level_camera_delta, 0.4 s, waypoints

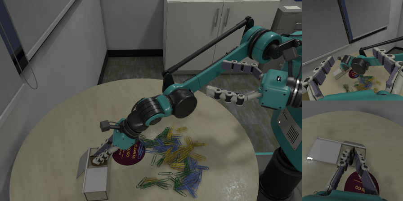R -182 640 465, -68 73 -7, -9 2 100, 17. L 154 323 469, -87 8 49, 49 1 87, 116. Camera 703, -1 65 76, 100 1 0

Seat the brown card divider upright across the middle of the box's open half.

R500512500500500500496 L500500500500500500500
